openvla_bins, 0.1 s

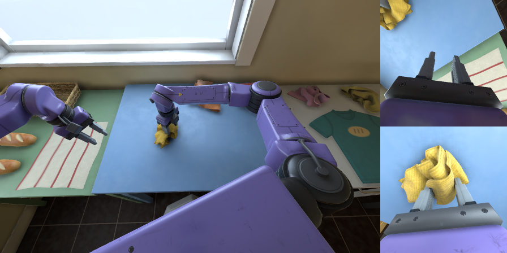R -94 5 681, 0 54 84, 53 -72 46, 49. L -348 38 535, 26 51 82, -70 68 -20, 39. Base. Head -24 57. Camera 1434, 0 -54 -84

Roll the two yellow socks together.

128 128 128 128 128 128 149 128 128 128 128 128 128 105 128 128 128 128 128
